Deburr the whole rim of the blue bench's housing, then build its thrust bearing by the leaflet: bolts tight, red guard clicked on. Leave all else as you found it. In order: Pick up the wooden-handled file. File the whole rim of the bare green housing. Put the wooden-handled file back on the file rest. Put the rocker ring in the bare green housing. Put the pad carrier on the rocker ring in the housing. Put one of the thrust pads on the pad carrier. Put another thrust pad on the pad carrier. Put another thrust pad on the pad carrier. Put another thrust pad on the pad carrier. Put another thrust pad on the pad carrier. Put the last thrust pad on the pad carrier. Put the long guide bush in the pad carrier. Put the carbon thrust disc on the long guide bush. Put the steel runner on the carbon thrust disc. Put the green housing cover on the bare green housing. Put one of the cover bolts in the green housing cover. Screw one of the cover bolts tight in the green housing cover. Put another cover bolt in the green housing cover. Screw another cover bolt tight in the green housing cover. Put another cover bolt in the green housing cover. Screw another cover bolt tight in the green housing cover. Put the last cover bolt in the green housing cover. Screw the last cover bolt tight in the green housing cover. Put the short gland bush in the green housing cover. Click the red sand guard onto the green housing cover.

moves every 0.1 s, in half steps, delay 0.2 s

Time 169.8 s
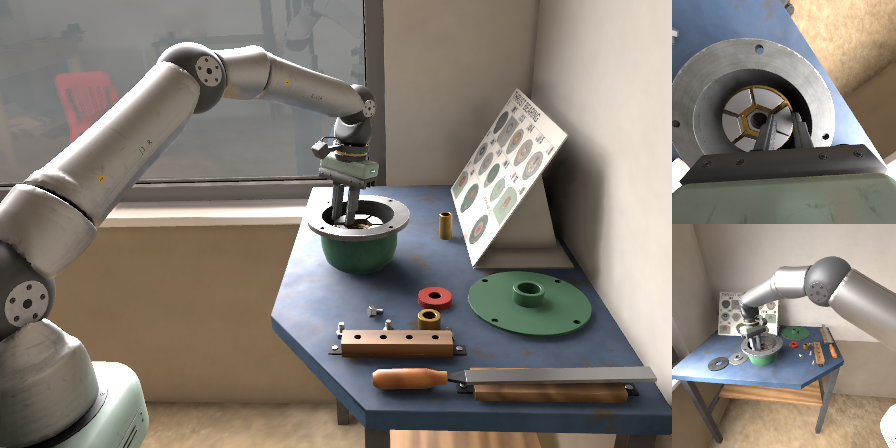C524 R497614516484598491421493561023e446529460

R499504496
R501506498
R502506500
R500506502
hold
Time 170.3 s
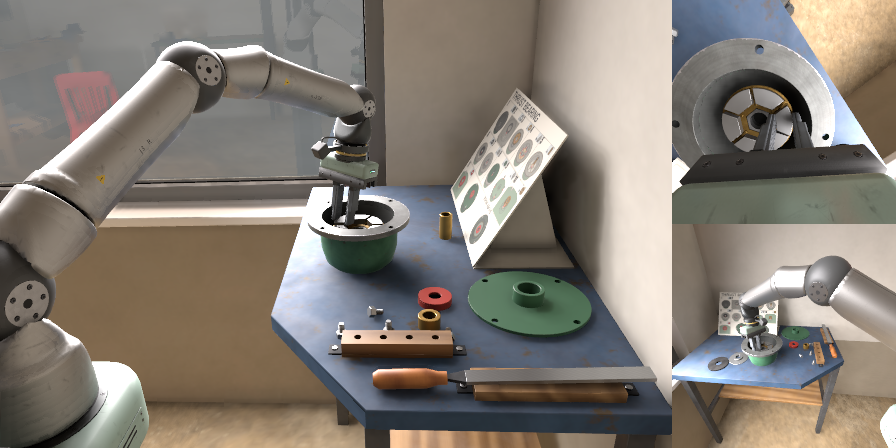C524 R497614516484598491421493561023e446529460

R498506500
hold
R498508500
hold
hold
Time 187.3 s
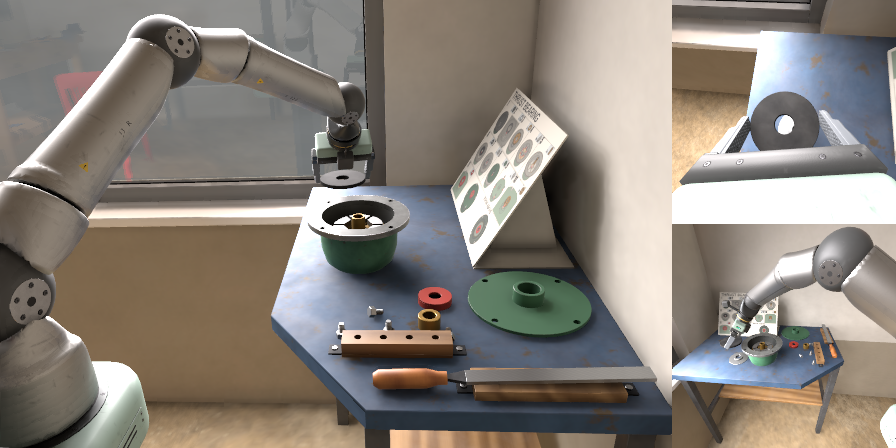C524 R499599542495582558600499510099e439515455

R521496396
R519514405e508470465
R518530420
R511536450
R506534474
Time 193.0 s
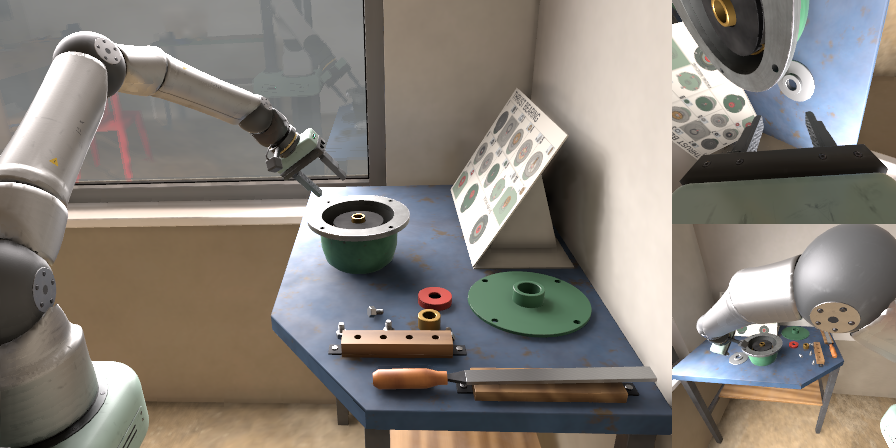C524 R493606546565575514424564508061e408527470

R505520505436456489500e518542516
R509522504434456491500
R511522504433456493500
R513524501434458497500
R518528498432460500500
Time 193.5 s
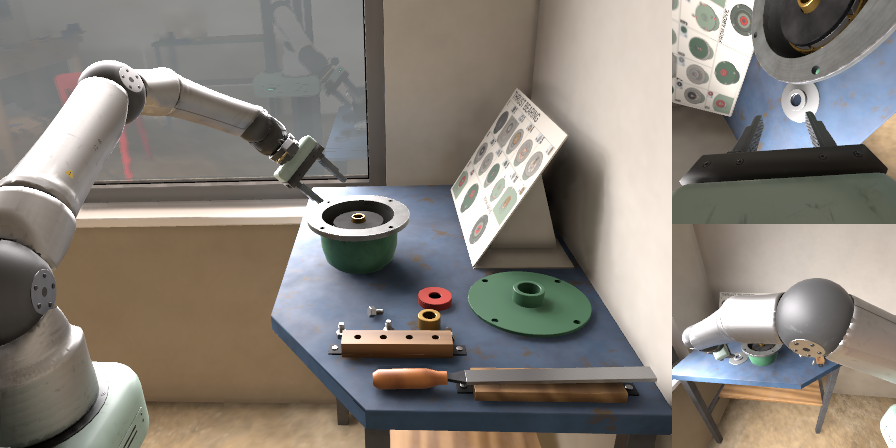C524 R494611548571570497444555438061e414540475

R527536494435464503500
R535540492443468503500
R535536490462478503500
R524526490480488503500
R513514495492496500500
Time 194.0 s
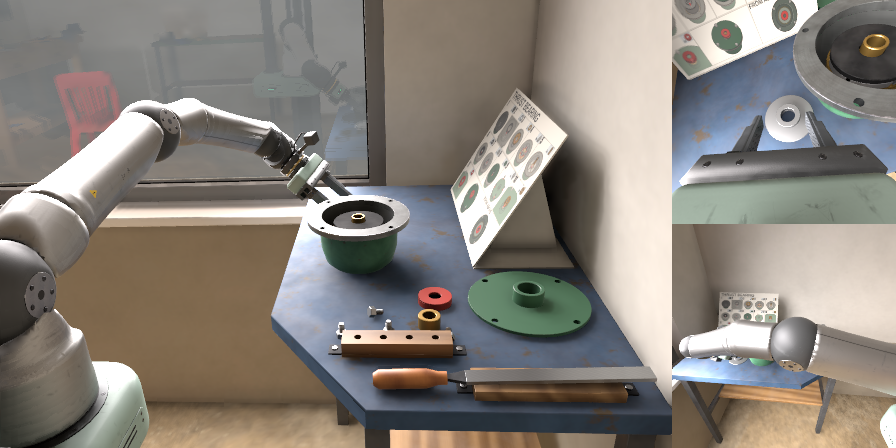C524 R501620546574565482472506404061e424557478

R504504499
R500500500500500500500
hold
hold
hold
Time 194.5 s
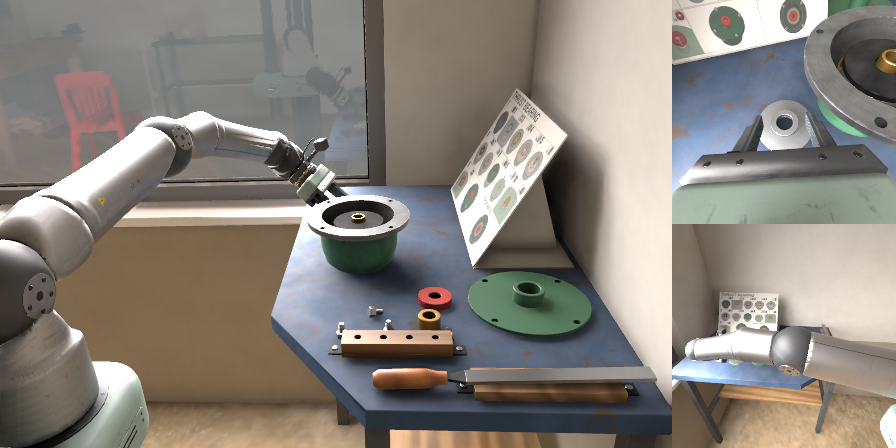C524 R504623545574564480475500403061e425559478

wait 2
R508516500
R516532498
R518536496
R510524498
R504514499
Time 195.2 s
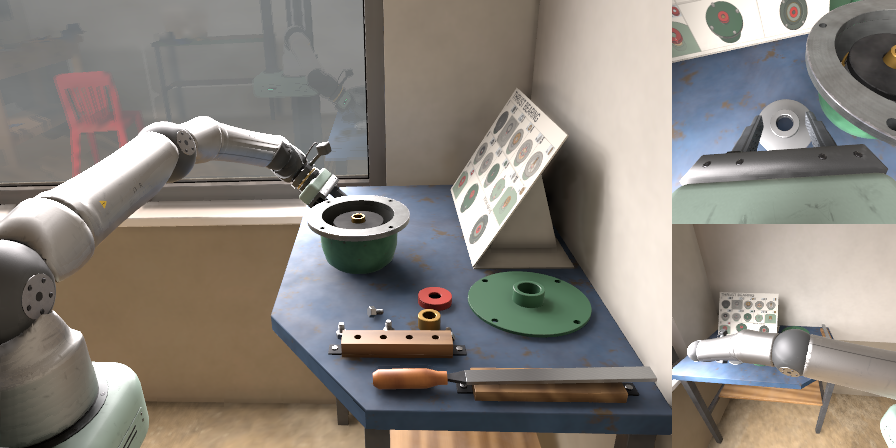C524 R506628545574564480474500403061e427563478

hold
hold
R502498500500500500460
R500500500500500500460
R500500500500500500460
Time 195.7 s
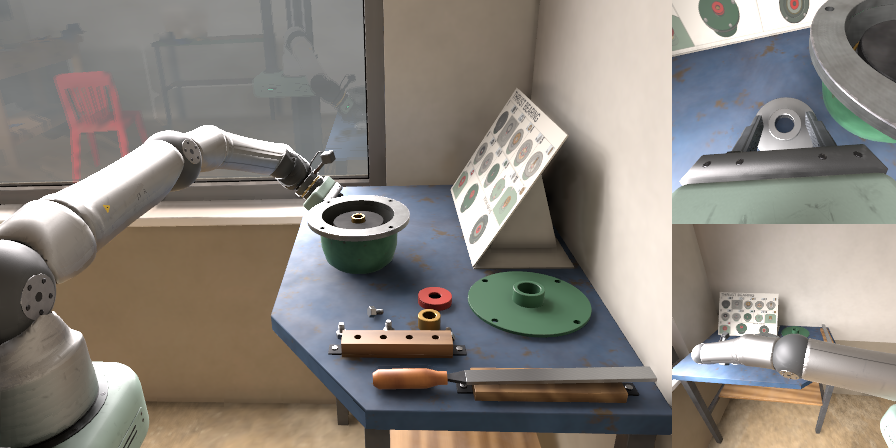C524 R507630545574564480474500403060e428565478

R500500500500500500490
R500500500500500500490
R500500500500500500490
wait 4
R500476502
R501446506
R501416512
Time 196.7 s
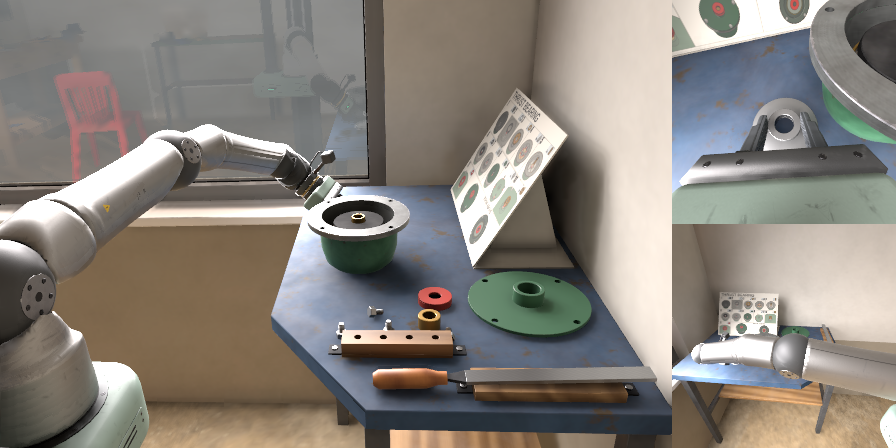C524 R507630545574564480475500403046e428564478

R499400515500500502500
R499392506501502504500
R497390497501504504500
R495392489501504504500
R493392479499506506464
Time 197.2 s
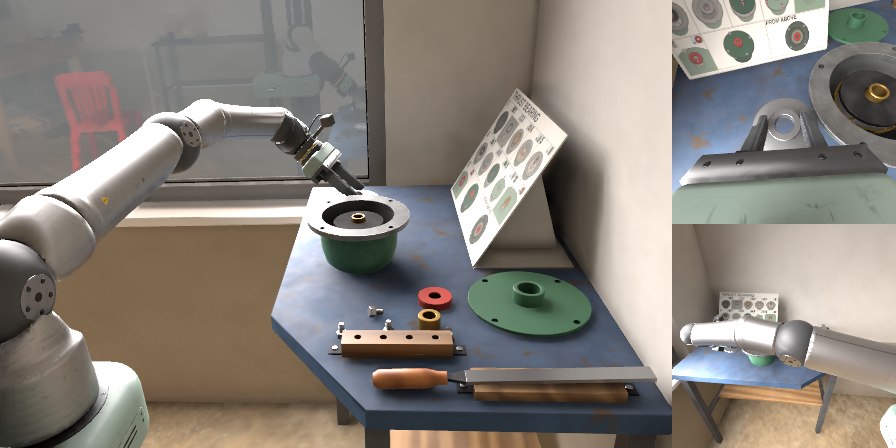C524 R507606547572566481474500404046e430553476

R497426478500506508500
R499470488
hold
hold
hold
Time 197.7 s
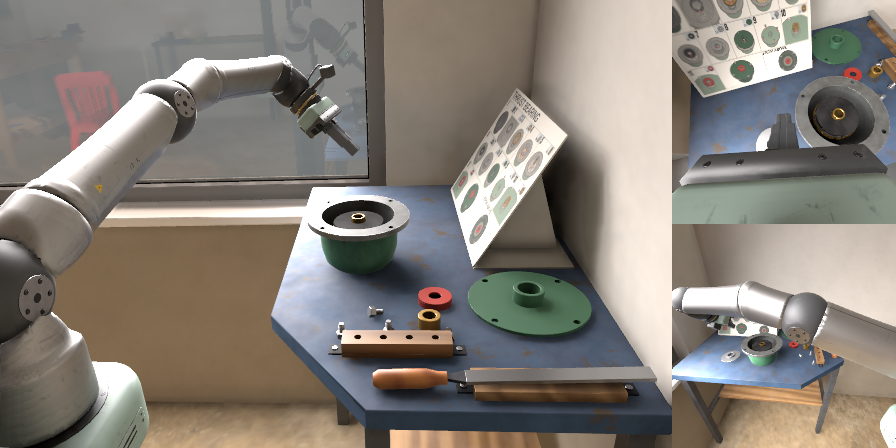C524 R506586543568570478470499405000e430543473

R500500500
R500500500500500500516
R499504506499494504500
R501512512500486510531
R501540522500472518500
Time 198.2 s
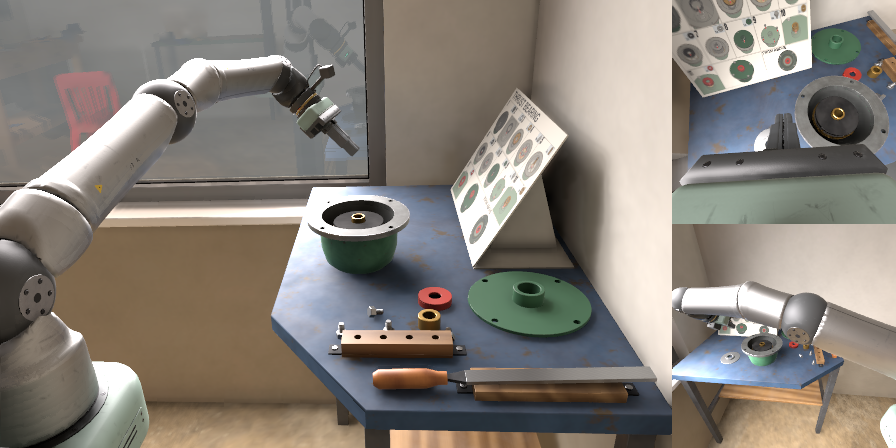C524 R506586543568570478471499404016e430544473

R500568533500460525516
R499590539500454525500
R501602539503452522500
R500602533505458519500
R500594525505466513500
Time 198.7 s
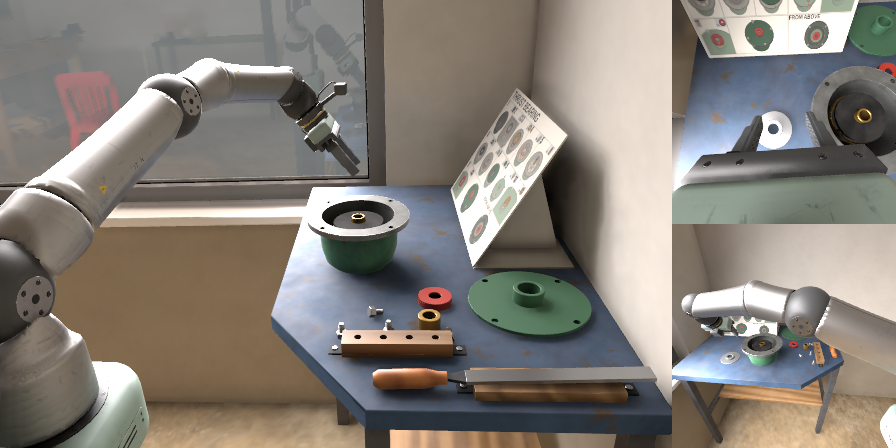C524 R506603551557582499504496400062e435542471

R500572516504478507500
R498550509501488504500
R501526504
hold
hold
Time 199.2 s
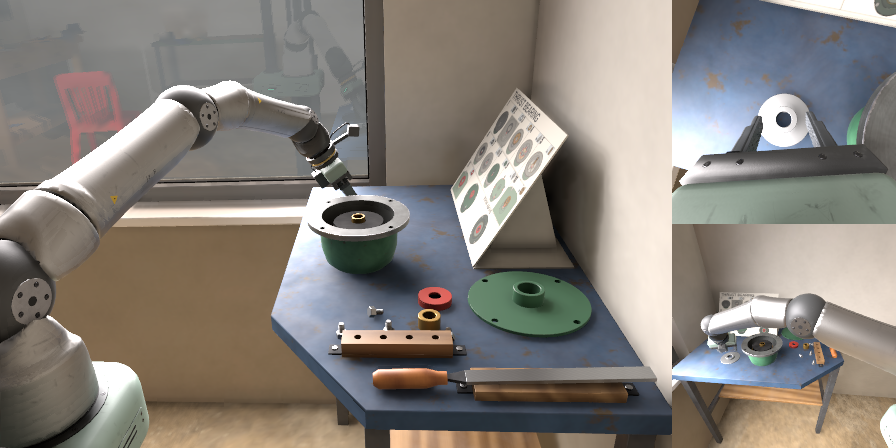C524 R506623556548587513527499404062e439547471

hold
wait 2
R502520501502500501500
R507536503
R509538502
R505526503
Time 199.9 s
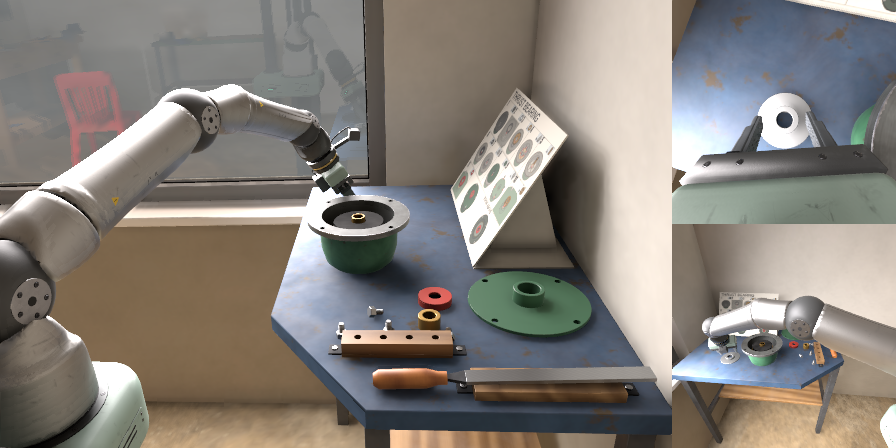C524 R507627556548587514526501404062e440550471

R502514501
hold
R500502500
R500502500500500500460
R500500500500500500460
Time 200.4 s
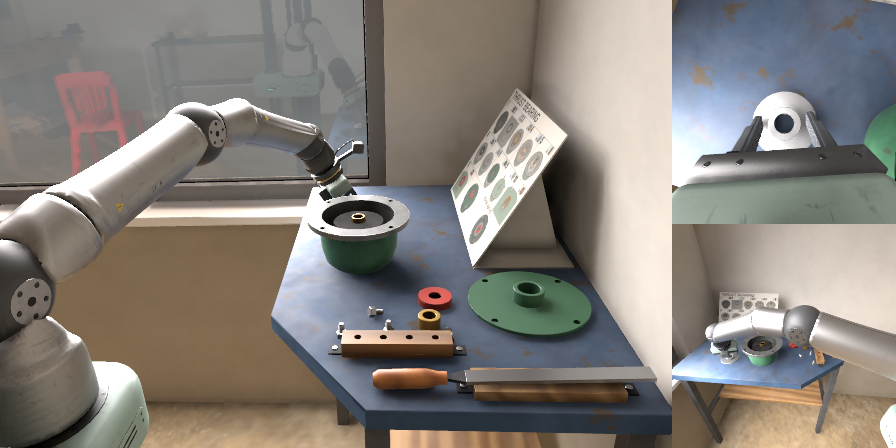C524 R508631557548587514527501404062e441553471

R500498500500500500460
R500498500500500500490
R500498500500500500490
R500498500500500500490
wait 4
R500480500
R500460502
R507436503
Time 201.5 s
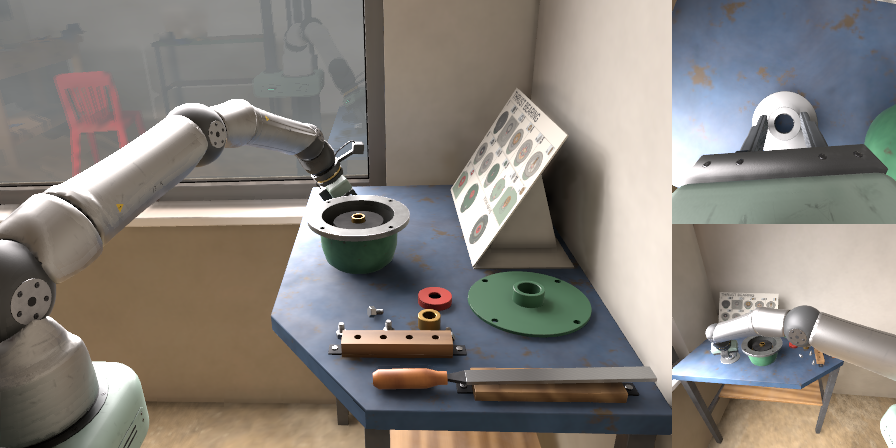C524 R508631557548587514527501404046e441552471

R513422503
R517404494498504500500
R515396478496508501500
R510398455496512501500
R504412431496514499500
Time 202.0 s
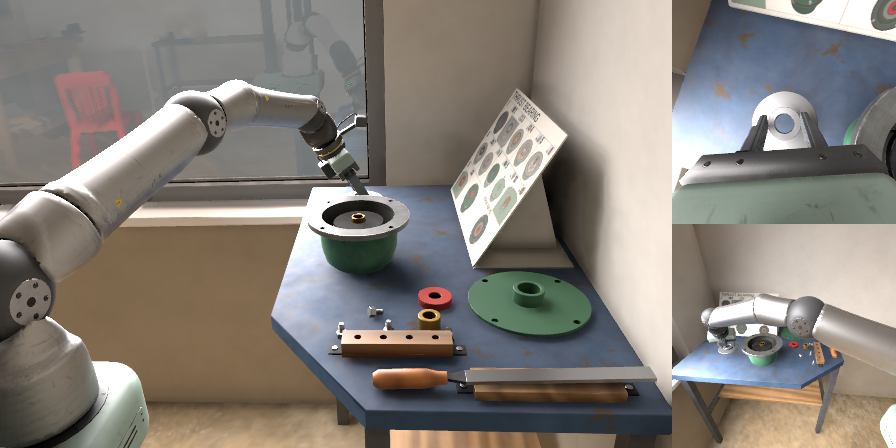C524 R511610556548587512525500403046e442544468

R497434410496516499500
R490456396498518500500
R486480388502518500500
R484502389504516499500
R483530401504512499500
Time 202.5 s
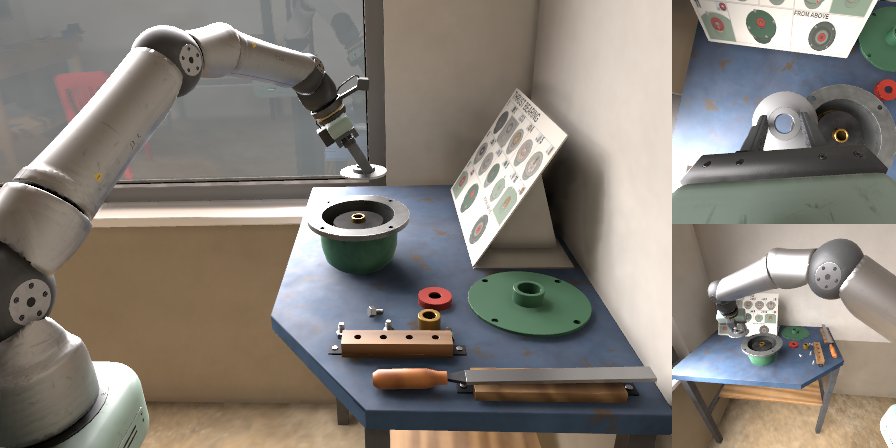C524 R510592533549587503510498401046e436514455

R485548417504510499500
R489548447
R494536473500504502500
R498520490
hold
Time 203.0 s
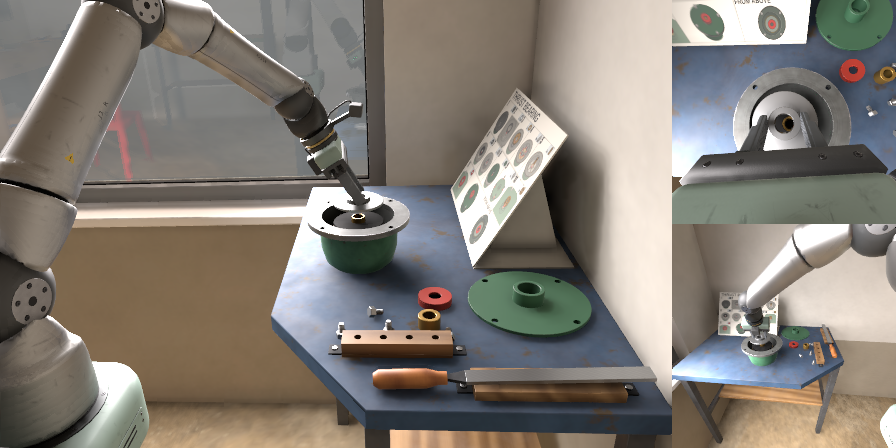C524 R507602512550587502501501400046e431505448

R500498500
hold
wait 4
R500504500500500498500
R500510498
R500514498
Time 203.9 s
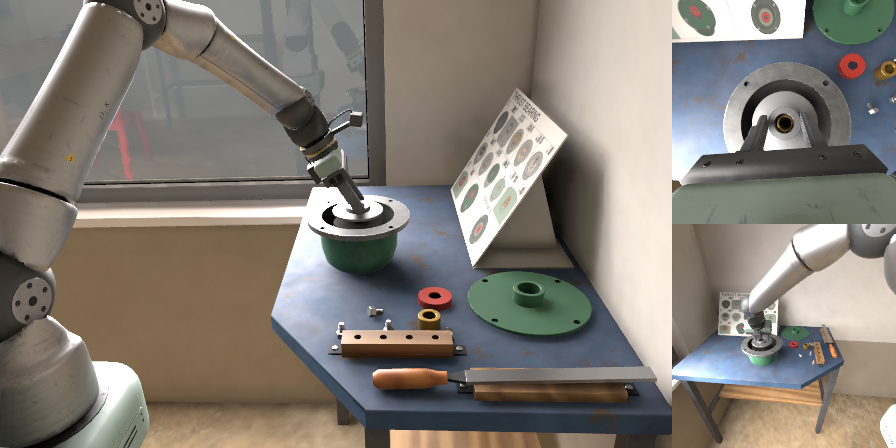C524 R507604511550587501500501400046e431506449

R500514500
R498514500
R498512500
hold
hold
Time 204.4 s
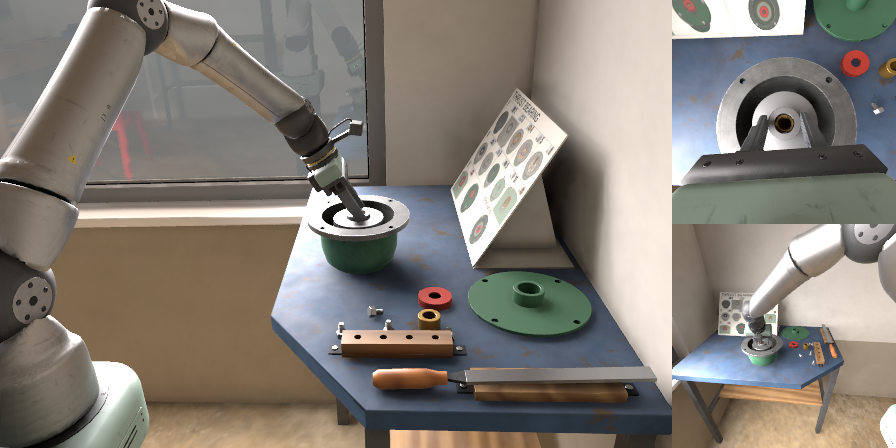C524 R507608511550587501500501400046e431507451

hold
R500502500500500500510
hold
hold
hold
hold
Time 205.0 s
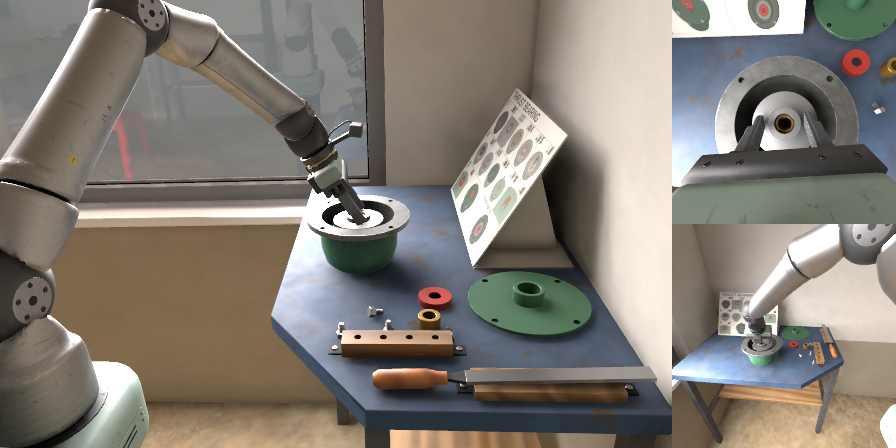C524 R507608511550587501500501400056e431508451

hold
R500478498
R505456495500500500503e494482483
R525456484500506502503e504484483
R546472470501512504500
R571488452501518504500
R587500440501520504505
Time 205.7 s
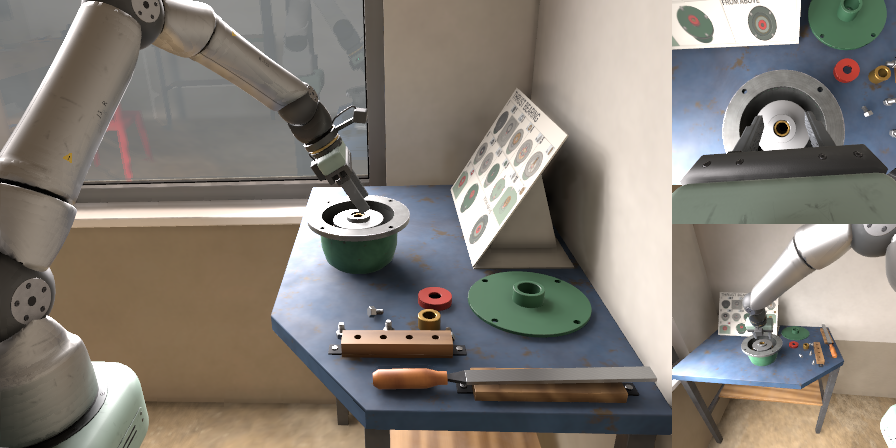C524 R512600507549587499496501400059e433505447

R594510437501522506500
R594516437501524506500
R592520437501524504500
R592522437500522502504
R592526437500522502500
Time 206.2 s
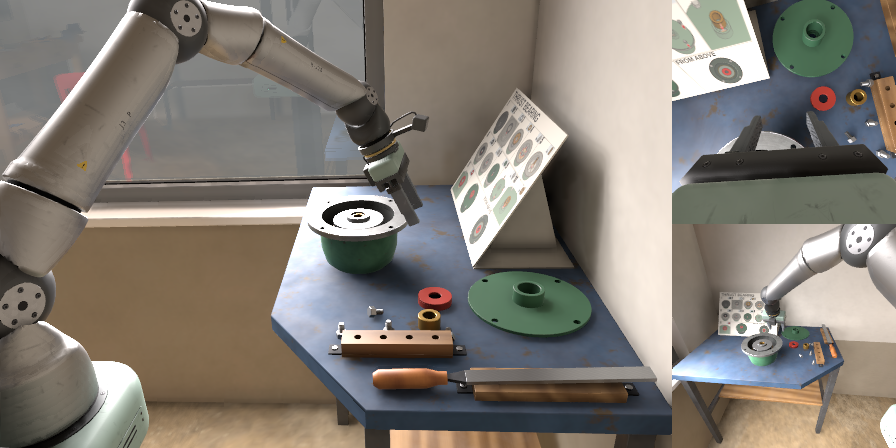C524 R537603490543590490474501403064e449511444

R590528438500524502500
R590530438500524502500
R590530438500522500500
R585532443498520500500
R576534449498520500500
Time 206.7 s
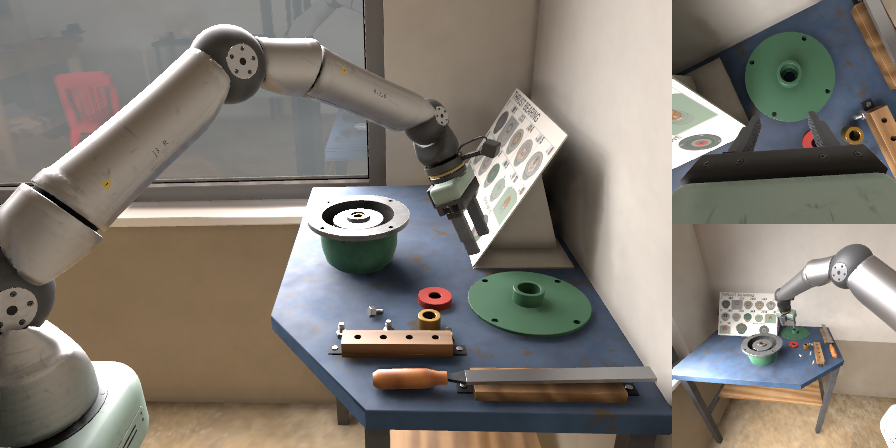C524 R565612471538590480452500412068e467526441

R555530462500514500500
R533522476500508500500
R516512490500504498500
hold
hold
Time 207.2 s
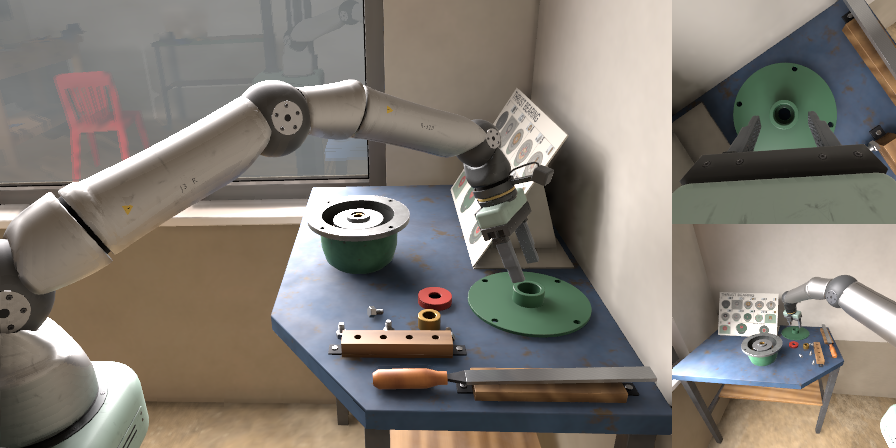C524 R576618463535590476443500418068e478541438

hold
hold
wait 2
R503518497500500502500
R505536495
R507540494
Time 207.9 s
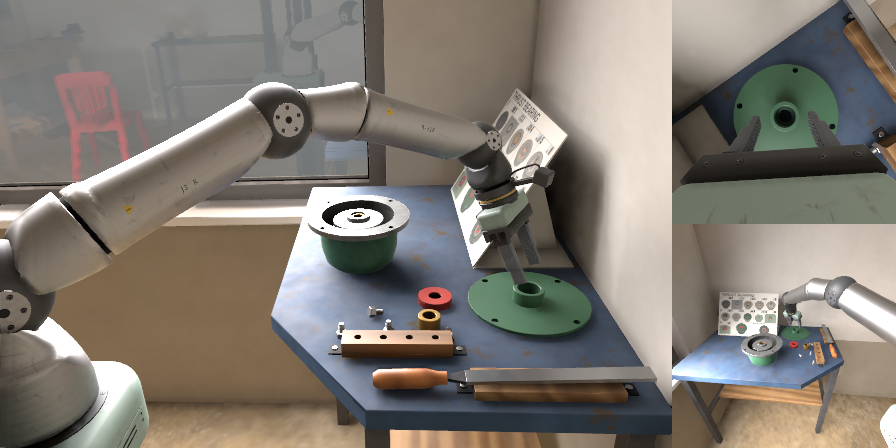C524 R576619463535591476444500417068e478542438

R505534497
R505530497
R505524497
R503514497
hold
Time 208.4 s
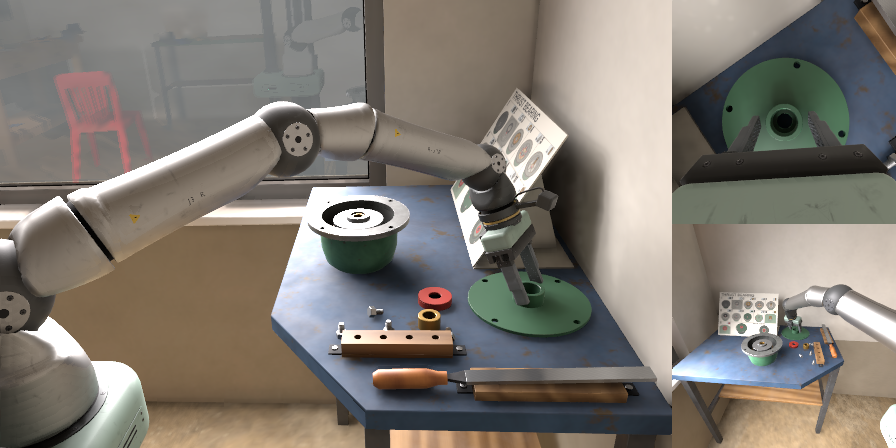C524 R578629462535591476444500417068e480548438

hold
R500500500500500500460
R500500500500500500460
R500500500500500500460
R500500500500500500490
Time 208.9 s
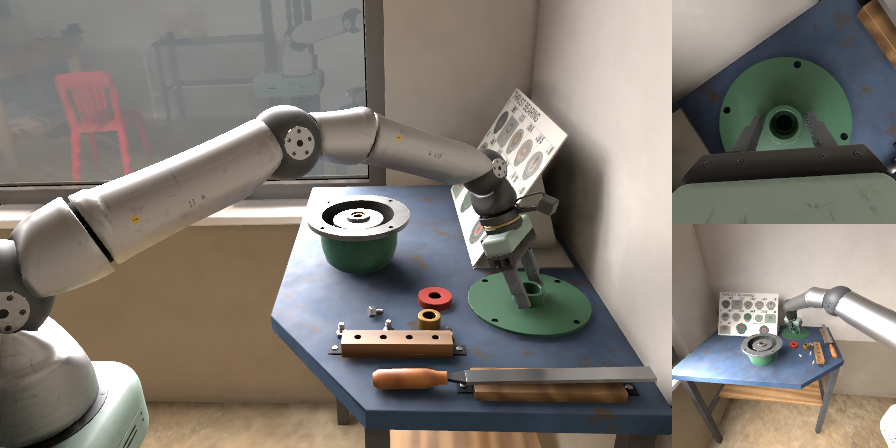C524 R578629462535591476444500417051e480548438

R500500500500500500490
R500500500500500500490
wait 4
R499474496
R496446491
R491406481500500500500
R480378478499502502500
R468378485496502507500
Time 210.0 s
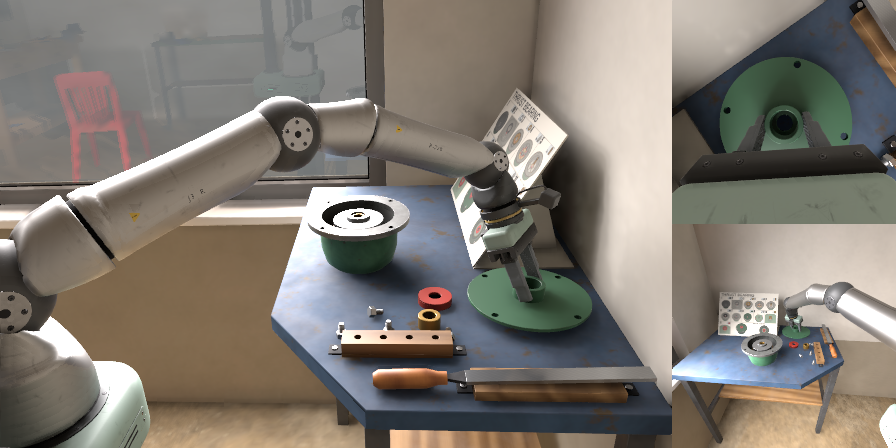C524 R577621460533591476444499417052e479541436

R457386502496502509500
R442402526494502510500
R432416543494500510500
R426438561496498507500
R422454570
